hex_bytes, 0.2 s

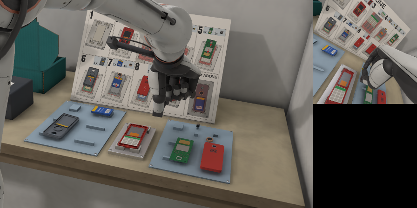R 55 427 864, 1 100 3, 29 -3 96, 0, tips 24 55 155, 26 78 156, 10 62 96, -14 59 85, -31 58 77. Base. Camera 486, 4 42 91, 100 -10 0

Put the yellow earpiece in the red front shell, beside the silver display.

95875B8D57E87F381DFFF8008008008008008008008008007F57FC7F3800800800800800800
